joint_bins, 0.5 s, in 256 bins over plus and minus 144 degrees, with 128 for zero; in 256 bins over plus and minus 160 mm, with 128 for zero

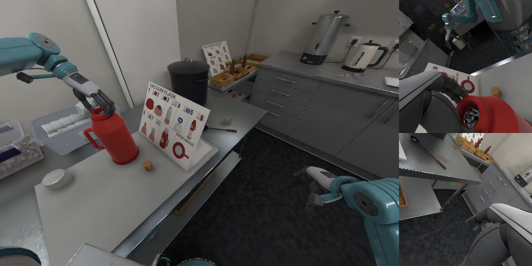R joints 14 29 -6 134 22 -98 24, 428 -266 122, 0 0 -100, 100 0 0, 96, tips 15 -12 123, 21 106 124, 4 106 125. L joints -51 123 39 47 154 -96 -107, 472 493 282, 1 0 -100, -3 100 0, 60, tips 15 -9 124, 21 -84 125, 4 -84 125. Torso joints 313. Base. Head 14 43. Camera 146 20 574, 71 18 -68, 25 -97 0

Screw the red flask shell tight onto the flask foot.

128 128 128 128 128 128 128 255 128 128 128 128 128 128 128 128 128 124 131 129 122 128 123 121 119 127 129 129 128 128 128 128 128 128 128 128 128 128 128 128
